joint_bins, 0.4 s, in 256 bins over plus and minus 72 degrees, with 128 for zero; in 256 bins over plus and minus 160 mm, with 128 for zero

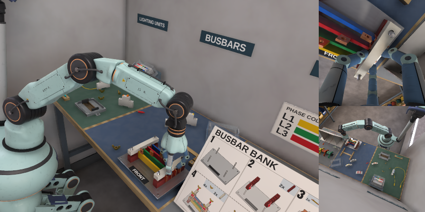R joints 62 41 59 9 74 25, 288 -558 73, -2 -3 -100, 2 -100 3, 32, tips 0 -16 149, 23 16 147, -23 16 148. Torso joints 152. Base. Camera -172 -923 654, 61 61 -50, 74 -66 9

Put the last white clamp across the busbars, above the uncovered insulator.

128 129 126 128 129 128 66 128 111 135 132 138 130 123 138 130 128 128 128 128
